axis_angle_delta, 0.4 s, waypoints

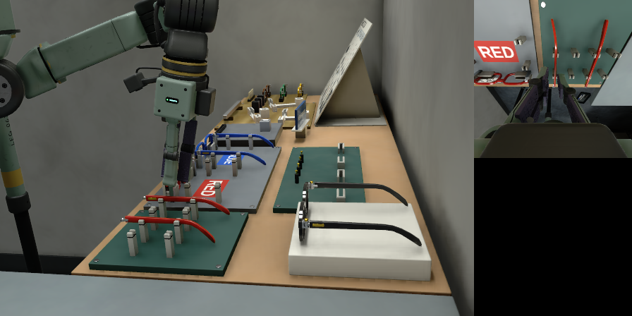R 646 -171 886, -21 0 -98, 1 -100 0, 16. Camera 903 -825 1119, -22 93 -30, 98 21 -7

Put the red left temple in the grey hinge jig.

position: -0.5 -8.1 -0.5; rotation: -0.87 -0.47 0.15 0.4
